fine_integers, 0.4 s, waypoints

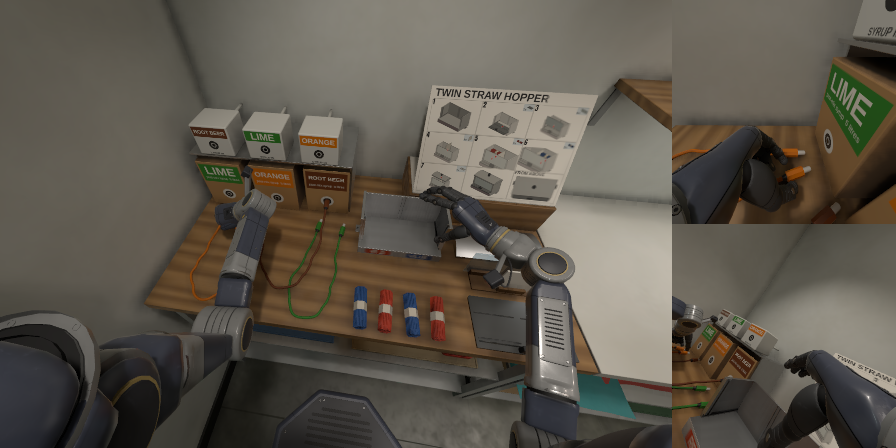R 544 -164 204, 48 57 -67, 53 42 74, 96, tips 15 -12 123, 21 106 124, 4 106 125, -13 107 122, -28 104 102. L 619 415 46, 56 18 -81, 29 -96 -1, 15, tips 15 -26 124, 15 -68 125, 7 -44 75, -10 -40 66, -21 -39 60. Base. Camera 110 10 676, 63 9 -77, 14 -99 0
54440,-16386,20449,10807,24520,11539,9600,1495,-1206,12306,2110,10567,12423,396,10634,12532,-1253,10671,12162,-2814,10437,10222,61940,41501,4648,-28661,-4267,-9344,1460,1521,-2621,12444,1514,-6799,12517,657,-4362,7452,-981,-4035,6603,-2148,-3897,5950,0,0,0

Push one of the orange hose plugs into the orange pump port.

54431,-16375,20454,10808,24520,11541,9600,1492,-1200,12307,2113,10562,12425,393,10631,12533,-1256,10666,12164,-2816,10434,10224,62472,42556,3019,-29148,-3046,-9468,1481,1578,-2620,12468,1504,-6790,12537,652,-4372,7473,-986,-4032,6581,-2085,-3920,5890,19,-2,-4
